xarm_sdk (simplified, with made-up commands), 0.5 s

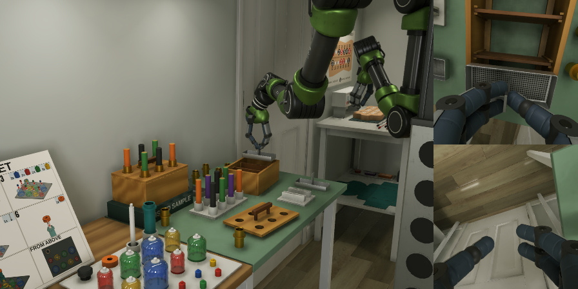R 364 -450 285, 26 -8 -96, 9 99 -6, 25, tips 0 -22 145, 12 20 146, -12 21 147. L 583 -111 138, -9 -3 -100, 95 29 -10, 0, tips 0 9 145, 12 -7 146, -12 -7 146. Base. Camera -457 1144 554, 69 -68 -25, -70 -71 0
right.set_servo_cartesian([364.5, -450.0, 285.0, -176.6, 15.5, 175.9])
right.set_gripper_position(168)
right.move_thumb(0.0, -21.6, 145.1)
right.move_index(11.5, 20.2, 146.4)
right.move_middle(-11.5, 20.6, 146.7)
left.set_servo_cartesian([582.6, -111.0, 137.6, -174.3, 0.2, 107.2])
left.set_gripper_position(0)
left.move_thumb(0.0, 8.6, 145.0)
left.move_index(11.5, -6.6, 146.4)
left.move_middle(-11.5, -6.6, 146.4)
base.move(0.0, 0.0, 0.0)

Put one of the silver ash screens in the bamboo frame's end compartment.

right.set_servo_cartesian([364.6, -450.2, 284.9, -176.7, 15.4, 175.9])
right.set_gripper_position(169)
right.move_thumb(0.0, -22.0, 144.9)
right.move_index(11.5, 20.3, 146.3)
right.move_middle(-11.5, 20.8, 146.6)
left.set_servo_cartesian([583.1, -112.2, 122.0, -173.7, -0.2, 106.7])
left.move_thumb(0.0, 0.1, 141.6)
left.move_index(11.5, 2.0, 142.6)
left.move_middle(-11.5, 2.0, 142.6)
base.move(0.0, -0.1, 0.0)
